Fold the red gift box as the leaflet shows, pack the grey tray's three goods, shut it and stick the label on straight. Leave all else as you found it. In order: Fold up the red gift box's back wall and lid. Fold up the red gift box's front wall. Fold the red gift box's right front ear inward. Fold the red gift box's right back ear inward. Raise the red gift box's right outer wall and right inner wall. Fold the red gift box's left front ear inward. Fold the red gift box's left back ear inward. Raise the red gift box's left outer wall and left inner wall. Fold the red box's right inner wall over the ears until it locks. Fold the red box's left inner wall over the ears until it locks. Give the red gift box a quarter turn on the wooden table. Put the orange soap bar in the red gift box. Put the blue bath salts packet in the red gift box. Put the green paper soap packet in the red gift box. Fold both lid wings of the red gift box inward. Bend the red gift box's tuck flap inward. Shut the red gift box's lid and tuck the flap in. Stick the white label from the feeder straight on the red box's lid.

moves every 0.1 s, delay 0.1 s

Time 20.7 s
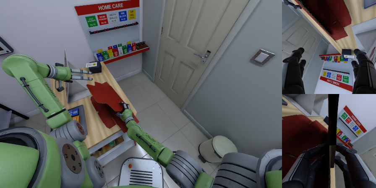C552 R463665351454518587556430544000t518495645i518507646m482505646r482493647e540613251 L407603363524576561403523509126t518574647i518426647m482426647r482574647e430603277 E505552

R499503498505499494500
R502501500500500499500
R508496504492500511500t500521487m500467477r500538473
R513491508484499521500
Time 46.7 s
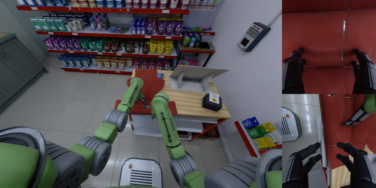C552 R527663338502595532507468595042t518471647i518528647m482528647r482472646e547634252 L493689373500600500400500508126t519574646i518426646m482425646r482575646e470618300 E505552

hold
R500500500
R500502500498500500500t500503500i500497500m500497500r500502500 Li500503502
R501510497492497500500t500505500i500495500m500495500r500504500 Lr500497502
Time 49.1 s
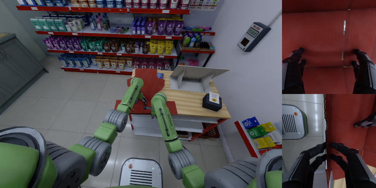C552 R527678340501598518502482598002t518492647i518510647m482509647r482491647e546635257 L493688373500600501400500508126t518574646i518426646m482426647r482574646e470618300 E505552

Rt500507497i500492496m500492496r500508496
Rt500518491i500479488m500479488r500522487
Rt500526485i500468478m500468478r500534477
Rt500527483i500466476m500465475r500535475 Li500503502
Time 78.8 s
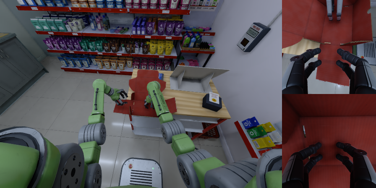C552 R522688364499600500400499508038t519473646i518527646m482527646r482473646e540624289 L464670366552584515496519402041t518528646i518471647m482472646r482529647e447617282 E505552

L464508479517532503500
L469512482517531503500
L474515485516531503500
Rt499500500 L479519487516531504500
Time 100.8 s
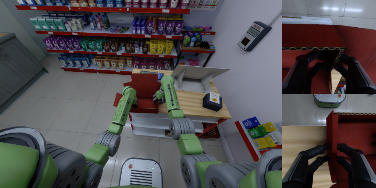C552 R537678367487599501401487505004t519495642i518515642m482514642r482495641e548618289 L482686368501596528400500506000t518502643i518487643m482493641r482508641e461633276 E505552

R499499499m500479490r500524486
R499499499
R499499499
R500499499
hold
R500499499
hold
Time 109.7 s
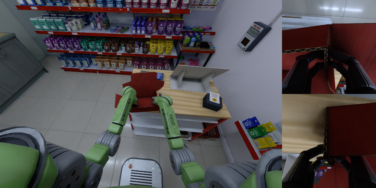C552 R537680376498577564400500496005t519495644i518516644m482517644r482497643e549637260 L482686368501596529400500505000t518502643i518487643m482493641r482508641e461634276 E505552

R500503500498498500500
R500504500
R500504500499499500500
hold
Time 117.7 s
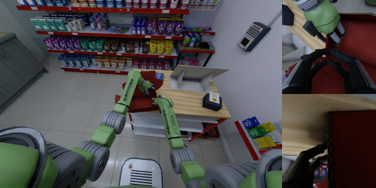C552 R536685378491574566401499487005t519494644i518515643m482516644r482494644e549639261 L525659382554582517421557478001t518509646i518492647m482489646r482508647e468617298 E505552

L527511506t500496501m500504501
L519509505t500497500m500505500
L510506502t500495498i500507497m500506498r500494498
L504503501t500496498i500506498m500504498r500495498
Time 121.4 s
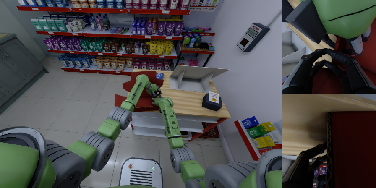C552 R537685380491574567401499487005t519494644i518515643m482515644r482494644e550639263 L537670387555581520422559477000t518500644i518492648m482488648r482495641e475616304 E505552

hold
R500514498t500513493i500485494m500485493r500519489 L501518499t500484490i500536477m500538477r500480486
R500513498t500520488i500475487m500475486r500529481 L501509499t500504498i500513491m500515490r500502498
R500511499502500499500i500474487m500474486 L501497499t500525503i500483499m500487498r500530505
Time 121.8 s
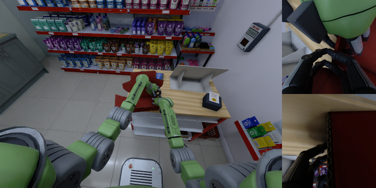C552 R536685379491574566401499487004t519494644i518514643m482514644r482494644e550639262 L537670386555581519422558476000t518501644i518492647m482488648r482496642e475616304 E505552

R500509498t500520488r500529481 L499484498t500530503i500472500m500476499r500539505
R500507498502500500500 L490474495t500528503r500537505
R500505498 L478471491t500527501r500528501
R500503498 L463472487499499499500t500515500r500511500
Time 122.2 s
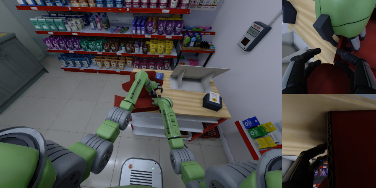C552 R536685378491575566401499487003t519495644i518514643m482514643r482495643e549639260 L534662383555582517422557476046t518531646i518468647m482468647r482532647e473615301 E504552

R500501499502500500500e500501496 L451475484497498498500t500503500r500502500e476509484
R500501499501501500500 L443481484494495496500t500496501r500497501e473509486
R499501498502503500500 L440485486491492495500t500495500m500499500r500497500
R499501498502504500500 L438490488489491494500
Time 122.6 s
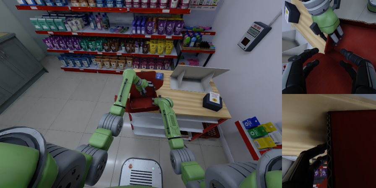C552 R536685377492575565401499488003t519495644i518514643m482514643r482495643e549639259 L514653377557581516426559468057t518537647i518465647m482465647r482537647e464619294 E505552

R499501498502505500500 L438493489488490494500
R499501499501505500500 L437496489488489493500
R499501499501505500500 L437498489488489493500
R499501499502505500500 L436501490488489493500
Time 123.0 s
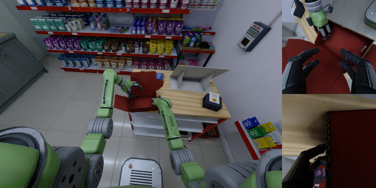C552 R536685377495575566400499494003t519495644i518514643m482515643r482496643e549639259 L489651373562577513438559449055t518536646i518465647m482464647r482536646e453619290 E504552

R499501499502506500500 L436503491488489493500
R499501500501506500500 L437506490488488493500
R499501500501506499500 L437506490488488493500
R500501499502505499500 L438506490488488493500
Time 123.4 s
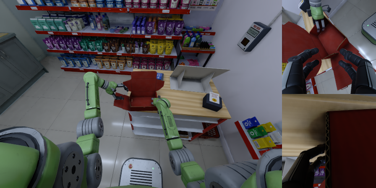C552 R536685377499575566400499500003t519495644i518514643m482515643r482496643e548639259 L463652369568572511454555430055t518536646i518465647m482464647r482536646e442616288 E505552

R500501499502505500500 L440508491487488493500
R500501499501505500500 L448516492486487493500
R500501499501505500500 L457525495486486492500
R500501500 L471540499484484491500
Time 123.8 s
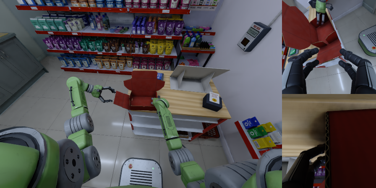C552 R536685377502575566400499505003t519495644i518514643m482515643r482496643e548639259 L440657366574566511474544414055t518536646i518465647m482464647r482536646e431612290 E505552

Re499500500 L483549503483483491500e482512513
L492547504485485492500
L496537503489488494500
L499521501494493497500
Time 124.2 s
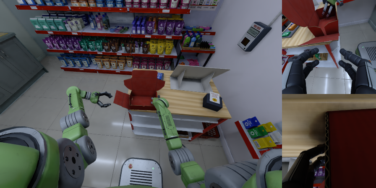C552 R536685377503575566400499506003t519495644i518514643m482515643r482496643e548638259 L433674367580558514499525403055t518536646i518465647m482464647r482536646e422614295 E505552

L501508500
L502500500500499501500
Ri500475487m500473486r500527483 L502499499
hold
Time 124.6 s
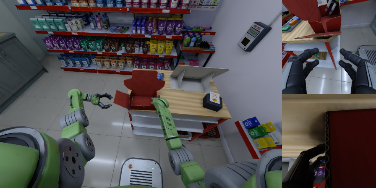C552 R536685377503575566400499506003t519495644i518514643m482515643r482496643e548638259 L433678367581557515504521402055t518536646i518465647m482464647r482536646e421615296 E505552

hold
hold
L501499499
L501498498
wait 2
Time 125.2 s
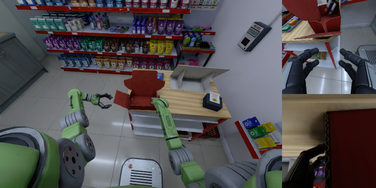C552 R536685377503575566400499506003t519495644i518514643m482515643r482496644e548638259 L433678367581557515504521402055t518536646i518465647m482464647r482536646e421616296 E505552

hold
L517508495500498500500
L531513491500497500500
L533499492502499500500
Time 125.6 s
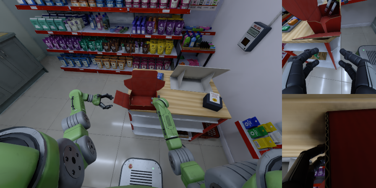C552 R536685377503575566400499506003t519495644i518514643m482515643r482496644e548638259 L437680366580557516505521402055t518536646i518465647m482464647r482536646e423617294 E505552

L524478498506503501500
L517476503513510502500
L512484505519517503500
L510488508522519504500
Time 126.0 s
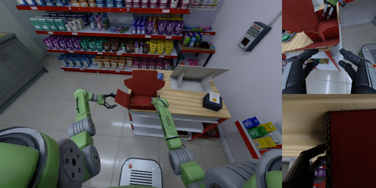C552 R536685377503575566400499506003t519495644i518514643m482515643r482496644e548638260 L446674366580557517496533406055t518536646i518464647m482464647r482536646e430620288 E504552

L512489509522520504500i500500499
L515489509522520503500i500499499
L517489509522519503500
L519489510523519503500
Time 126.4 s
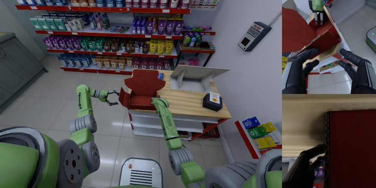C552 R536685377503575566400498506003t519495644i518514643m482515643r482495644e548638259 L451670370581557512469560426054t518536646i518466646m482464647r482536646e431620292 E505552

L520489510523519503500i500496501
L521491510522519503500
L521492510522519502500i500497501
L522492510523519502500
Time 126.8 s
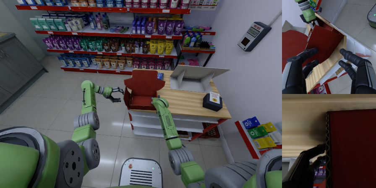C552 R536685377503575566400499507003t519495644i518514643m482515643r482496644e548638259 L459666374582557508450577460056t518536646i518464646m482464647r482536646e434619296 E505552

L522493509522519502500
L519494507519516502500
L515496505514512501500
L509498502508506500500
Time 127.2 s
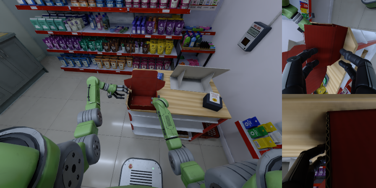C552 R536685377504575566400499507003t519495644i518514643m482515643r482496644e548638259 L467663378582557504443582497057t518536646i518463647m482464647r482536646e437618301 E505552

Li500501500
hold
hold
hold
hold
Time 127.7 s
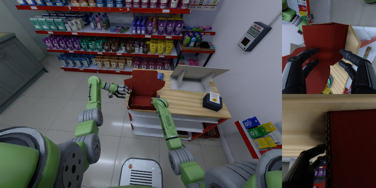C552 R536685377504575566400499507003t519495644i518514643m482515643r482496644e548638259 L469663378582557504443582503056t518536646i518463647m482464647r482536646e438618302 E505552

L500500498i500501500
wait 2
L500499499
hold
L501499499500500501500
L507501498499501505500
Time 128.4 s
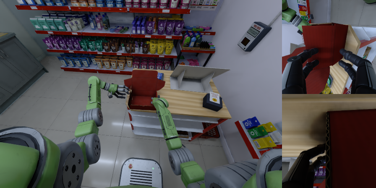C552 R536685377504575566400499507003t519495644i518514643m482515643r482496644e548638259 L469663378582557504443582502056t518536646i518464647m482464647r482536646e438618301 E505552

L514502497498502510500
Rt500519488r500527481 L521504496498503516500
L524505496498504520500
L521507497498503522500
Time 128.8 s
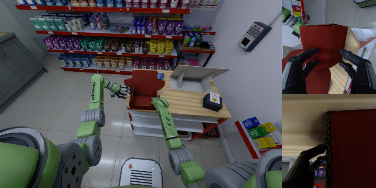C552 R536685377504575566400499507003t519495644i518514643m482515643r482496644e548638259 L473665377574568501432574502055t518536646i518464647m482464647r482536646e442619301 E505552

L516507499500501522500
L512510499501500522500i500499500
L509512499501500522500
L505515499501500523500i500498500
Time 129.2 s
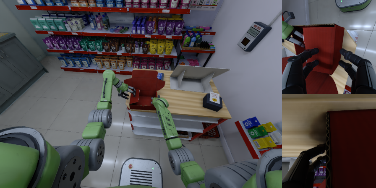C552 R536685377504575566400499507003t519495644i518514643m482515643r482496644e548638259 L479669377549587498413549503054t518536646i518465646m482464647r482536646e451618301 E505552

L501518499501500523500
L498517499501500519500
L497515499501500514500
L497510499500500508500
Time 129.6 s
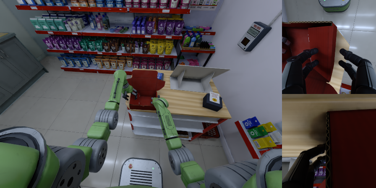C552 R536685377504575566400499507003t519495644i518514643m482515643r482496644e547638259 L479675377521598499402521504056t518536646i518464646m482463647r482536646e458619301 E505552

L498505499500500504500m500501500
hold
hold
Lt500497500m500501500r500497500
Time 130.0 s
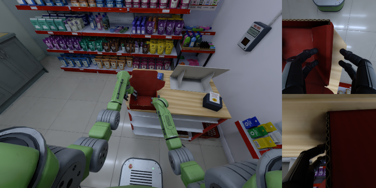C552 R536685377504575566400499507003t519495644i518514643m482515643r482496644e547638259 L478677377514599500401514504057t518536646i518463646m482463646r482536646e460619301 E505552

L499502499t500492500m500500501r500492500
Lt500488500m500500501r500488500
Lt500488500m500501500r500488500
L499501500t500489500m500501499r500488500
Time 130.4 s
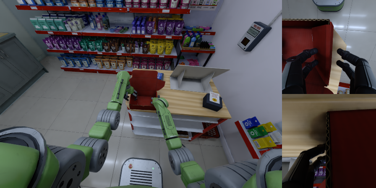C552 R536685377504575566400499507003t519495644i518514643m482515643r482496644e547638259 L478677377514599500401514504047t518526647i518463646m482462647r482527646e460619301 E505552

Lt500499499i500506500m500507499r500497499
Lt500500499i500510499m500510499r500497498
L500500500t500497499i500514499m500514499r500494498
L499500501500501500500t500495499
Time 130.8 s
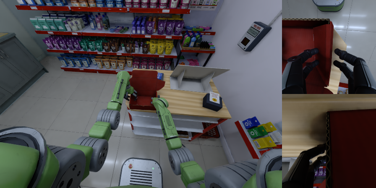C552 R536685377504575566400499507003t519495644i518514643m482515643r482496644e547638259 L478678378514599499401514504039t518521646i518466646m482466646r482520645e460619301 E505552

Lr500496499
Lt500498500i500507499m500508499r500498500
L498499500t500497500i500508499m500508499r500497500
L499500502501500503500
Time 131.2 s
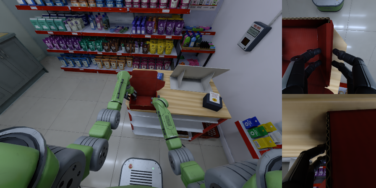C552 R536685377504575566400499507003t519495644i518514643m482515643r482496644e547638259 L478678378514599499401514505028t518516645i518473646m482473646r482515644e460619302 E505552

L500502504502500507500t500497499i500508498m500507498r500496499
L500503504506499507500t500497499i500508498m500508498r500496499
L500503502511499504500t500495499i500509498m500509498r500493498
L500502501515499501500t500495499i500509498m500509498r500493498
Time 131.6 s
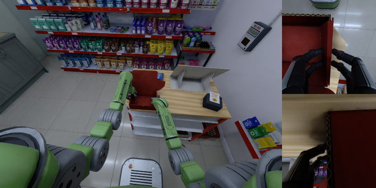C552 R536685377504575566400499507003t519495644i518514643m482515643r482496644e547638259 L478679380506600505400506505019t518513644i518478645m482478645r482512644e462620301 E505552

L500501501516500500500t500494499i500509498m500509498r500491498
L499502501517500500500t500493498i500510497m500510497r500490496
L500503502518499500500t500493497i500511497m500511496r500489495
L500504502518499500500t500492497i500513497m500512496r500488495
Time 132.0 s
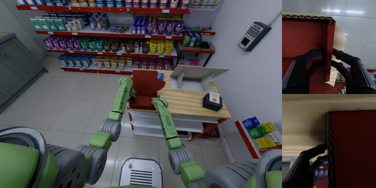C552 R536685377504575566400499508003t519495644i518514643m482514643r482495644e547638260 L478679381505596527400504506016t519511645i518479644m482481645r482511645e461628291 E505552

L500505503517499500500t500493497i500511497m500510496r500490495
L500505503517500500500t500495498i500509498m500507497r500492496
Ri500474486m500474486 L500506503518500501500t500496499i500507500m500505499r500493497
L499506503519499501500m500503499r500494497
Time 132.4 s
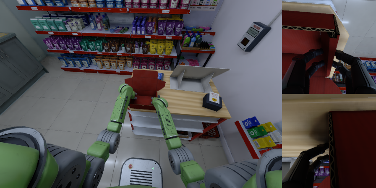C552 R536685377504575566400499508003t519495644i518514643m482514643r482495644e547638261 L479679382505587548400502506017t519512645i518479644m482482645r482511645e460635279 E505552

L499506503518499500500
R500501499501499499500 L500505503515499500500
L500505502512500500500t500496499i500508499m500502500r500495498
Lt500497499r500496498
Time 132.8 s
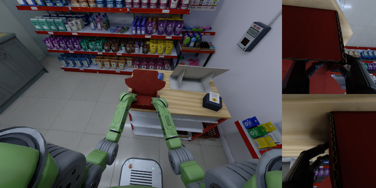C552 R536685377504575566400499508003t519496644i518515643m482514643r482495644e547638260 L479679384504575566400501505019t519512645i518477645m482481645r482511645e458641269 E505552

Li500507499m500501500
Lr500496498
Li500506499m500499500r500496498
L499503501t500496498i500510498m500502499r500495498
Rt500518490r500528481 Lt500492496i500516495m500508497r500489495
Lt500491496i500518495m500510497r500487494
hold
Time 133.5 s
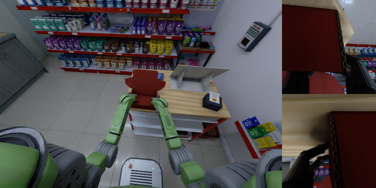C552 R536685377504575567400499508003t519496644i518515643m482514643r482495644e547638260 L479680384504572569400501505020t519512645i518477645m482482645r482511645e458642266 E505552

L498502501i500516496
hold
hold
hold
